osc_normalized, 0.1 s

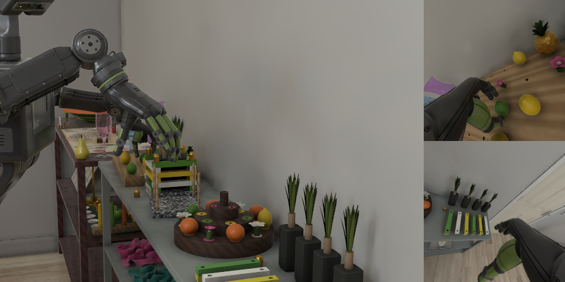R 431 -452 319, 0 0 -100, 98 -22 0, 96, tips 15 -12 123, 21 106 124, 4 106 125, -13 107 122, -28 104 102. L 284 645 80, -2 15 -99, -75 -66 -8, 44, tips 15 -17 124, 24 -76 126, 6 -76 125, -10 -40 66, -21 -39 60. Base. Camera 584 -1655 580, -2 98 -19, 100 2 1

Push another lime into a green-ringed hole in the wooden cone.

[0.000, 0.000, 0.000, 0.000, 0.000, 0.000, -1.00, 0.000, 0.000, 0.000, 0.000, 0.000, 0.000, 0.000, 0.000, 0.000, 0.000, 0.000, 0.000, 0.000, 0.000, 0.000, 0.000, -0.002, -0.020, 0.000, 0.000, 0.000, 0.08, 0.000, 0.000, 0.000, 0.000, 0.000, 0.000, 0.000, 0.000, 0.000, 0.000, 0.000, 0.000, 0.000, 0.000, 0.000, 0.000, 0.000, 0.000]
